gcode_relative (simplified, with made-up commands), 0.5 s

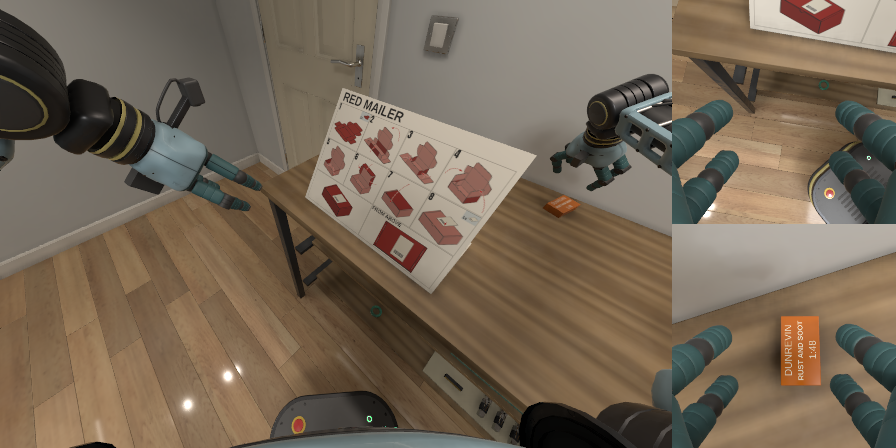R 558 -647 940, 22 -53 -82, -92 -38 0, 62, tips 18 -39 131, 19 39 131, -19 39 131, -19 -39 131. L 431 143 1042, 44 -36 -82, -64 -77 -1, 62, tips 19 39 131, 19 -39 131, -19 -39 131, -19 39 131. Base. Head -4 48. Camera 132 -6 1271, 66 -4 -75, -7 -100 0

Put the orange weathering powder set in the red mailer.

T1 G91 G1 X-1.6 Y-30.4 Z-80.3 A0.0 B0.1 C-0.5 S62.5
T2 G91 G1 X-0.2 Y-0.1 Z0.1 A0.0 B0.0 C0.0 S62.4
